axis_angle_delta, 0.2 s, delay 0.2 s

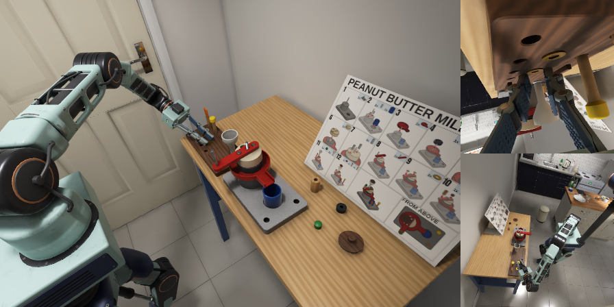R 498 263 41, 27 -82 -50, 95 31 0, 22. Base. Camera 190 -466 640, 36 65 -67, 79 -59 -16

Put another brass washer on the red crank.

position: 0.0 0.0 0.5; rotation: 0.91 -0.01 0.41 0.2; gripper: 1.9
base: 0.0 0.0 0.0
